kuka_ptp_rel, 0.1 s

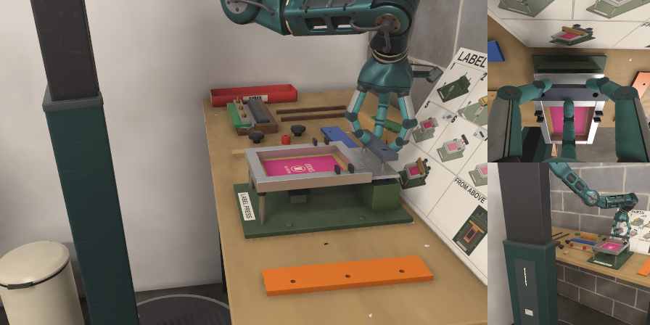R joints 55 40 54 37 -104 85, 397 -362 127, -8 2 -100, -68 -74 4, 49, tips 0 -41 153, 35 20 152, -14 8 148. Torso joints 833. Base. Camera -85 -1005 412, 30 87 -39, 94 -34 -4

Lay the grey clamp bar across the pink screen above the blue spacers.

PTP_REL {A1 -0.09, A2 0.14, A3 -0.95, A4 -0.10, A5 0.70, A6 -0.42}
GRIP(33.5)
